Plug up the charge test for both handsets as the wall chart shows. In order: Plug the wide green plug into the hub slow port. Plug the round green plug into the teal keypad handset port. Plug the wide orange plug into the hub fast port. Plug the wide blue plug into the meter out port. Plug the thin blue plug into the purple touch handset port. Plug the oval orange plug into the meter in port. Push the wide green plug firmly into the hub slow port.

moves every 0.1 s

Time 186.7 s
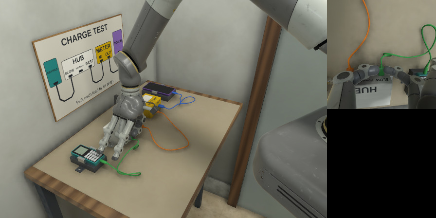C533 R473640419494599490451489413009t500483658i530625657m500515661r470625657e528495389

Rt500503498i500494505m500492496r500497503
Rt500504498i500494505m500492496r500496503
Ri500495505m500491496r500496503
R499500499t500505497i500495504m500491495r500497502
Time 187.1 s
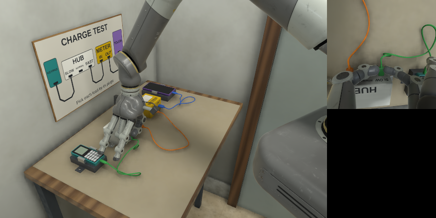C533 R473640419494599490452489413009t500482658i530618662m500514661r470620661e527495389

R498499499i500495504m500490494r500494504
R497499500t500506497i500498501m500489494r500494505
R497500501i500497502r500494504
R496500502t500507496m500488493r500496503
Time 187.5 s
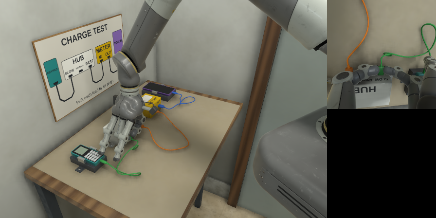C533 R472640419495599490451489413008t500482658i530614665m500514661r470614665e527495389

Ri500497502m500487493r500496502
R496499502
Rt500508496i500497502m500486492r500496503
R497500501
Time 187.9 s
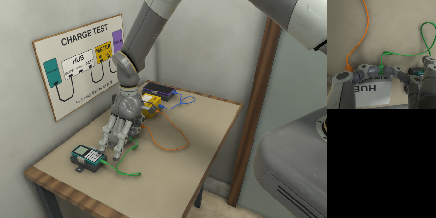C533 R472640419494599490451488413008t500482658i530611667m500514661r470612666e527496389

Rt500509495i500497502m500484491r500496503
hold
Rt500511494i500497502m500483490r500495503
hold
Rt500512493i500497502m500481488r500494504
hold
Rt500513492i500497502m500480487r500493504
